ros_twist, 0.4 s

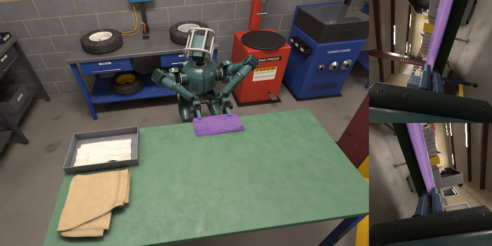R 521 -114 824, 100 -2 0, 0 -1 100, 8. L 533 82 823, 100 -4 1, 1 0 -100, 3. Base. Camera 1589 -351 1823, -72 9 -69, 17 98 -5

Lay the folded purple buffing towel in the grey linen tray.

right_twist: {linear: {x: -0.020, y: -0.001, z: 0.001}, angular: {x: 0.00, y: 0.00, z: 0.00}}
right_gripper: {position: 0.008}
left_twist: {linear: {x: -0.015, y: 0.001, z: 0.003}, angular: {x: 0.00, y: 0.00, z: 0.00}}
left_gripper: {position: 0.000}
cmd_vel: {linear: {x: 0.000, y: 0.000}, angular: {z: 0.000}}
